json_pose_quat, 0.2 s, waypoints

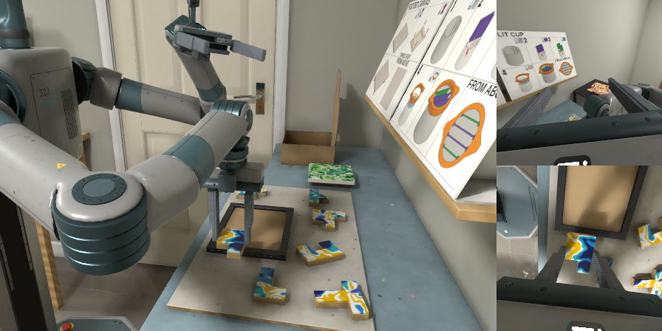R 552 -185 80, 0 0 -100, 98 -19 -1, 58. L 556 -87 459, 55 -83 -13, -82 -56 13, 128. Base. Camera 587 -885 492, 0 94 -34, 100 0 0
{"right": {"position": [0.552, -0.185, 0.080], "rotation": [0.003, -0.771, -0.637, 0.001], "gripper": 0.058}, "left": {"position": [0.556, -0.087, 0.459], "rotation": [0.350, 0.685, -0.311, 0.558], "gripper": 0.128}, "base": [0.000, 0.000, 0.000]}

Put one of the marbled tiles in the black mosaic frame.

{"right": {"position": [0.563, -0.160, 0.080], "rotation": [-0.001, -0.874, -0.486, -0.001], "gripper": 0.049}, "left": {"position": [0.557, -0.087, 0.459]}}
